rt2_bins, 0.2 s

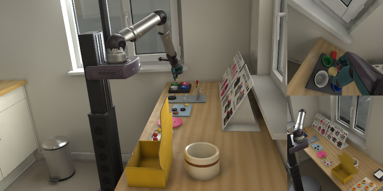R 276 591 106, -1 -1 -100, 13 99 -1, 17, tips 14 23 124, 15 67 125, 7 43 68, -10 41 61, -22 40 55. Base. Camera 692 -1524 719, -30 90 -32, 96 28 -10

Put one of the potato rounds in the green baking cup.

0 122 148 118 127 129 132 249 128 128 128 128 128 128 128 128 128 128 128 128 128 128 128 128 128 128
